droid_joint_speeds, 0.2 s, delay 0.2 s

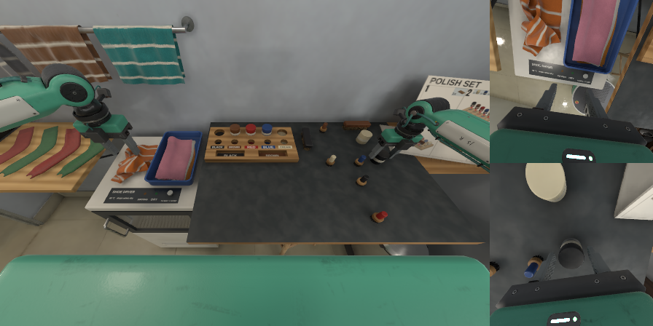R joints 67 73 -71 88 -97 87 -166, 563 -554 889, 0 0 -100, 0 -100 0, 64. L joints 112 73 -107 119 97 -90 45, 477 381 1009, 0 0 -100, 0 -100 0, 58. Torso joints 609. Base. Head 0 52. Camera 130 0 1393, 61 0 -79, 0 -100 0

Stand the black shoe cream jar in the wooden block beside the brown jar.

[0.00, 0.00, 0.00, 0.00, 0.00, 0.00, 0.00, 0.47, 0.00, 0.00, 0.00, 0.00, 0.00, 0.00, 0.00, 0.48, 0.000, 0.000, 0.000, 0.00, 0.00, 0.00]
